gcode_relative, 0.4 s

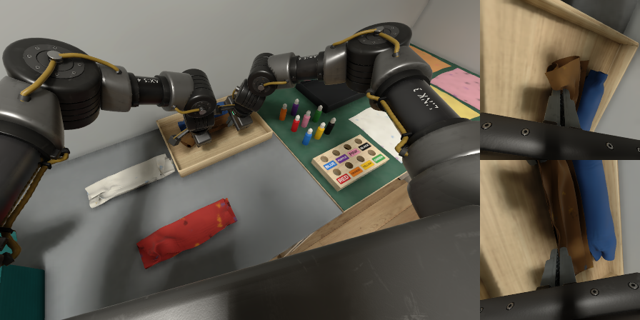R 666 -115 44, 43 23 -87, 84 24 48, 2. L 630 17 44, 47 12 -88, 84 24 48, 3. Base. Head -14 55. Camera 120 -18 589, 56 -14 -82, -24 -97 0

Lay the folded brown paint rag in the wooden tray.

T1 G91 G1 X-7.8 Y-2.4 Z-11.9 A-0.4 B1.1 C0.0 S3.8
T2 G91 G1 X-8.5 Y-2.3 Z-12.6 A-0.4 B1.2 C0.0 S3.9
